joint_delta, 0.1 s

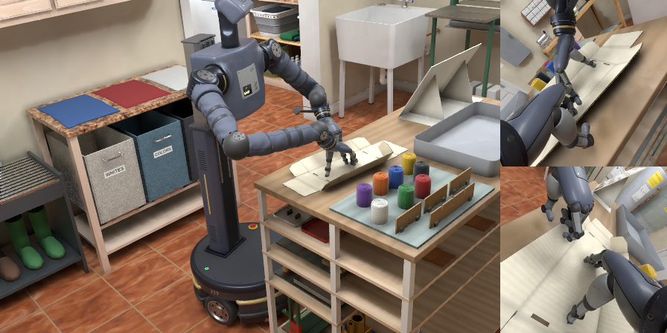R joints 64 34 -81 96 77 -49 -17, 509 -21 12, 3 2 -100, 28 96 3, 96, tips 12 -16 121, 22 105 125, 2 112 123, -13 108 121, -28 104 102. L joints 22 41 -47 129 29 -64 24, 421 77 20, 12 -10 -99, -76 63 -16, 25, tips 15 -19 106, 16 -75 108, 6 -43 74, -10 -40 67, -22 -39 60. Torso joints 672. Base. Camera 1312 -1674 973, -53 72 -45, 83 55 -9

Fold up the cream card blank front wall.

R483495491476509506477499t503507503i499499500m502494502r500500500l500500500 L502496499495499499500501t501500500i500500500m500500499r500500500l500500500 T499 B500500500
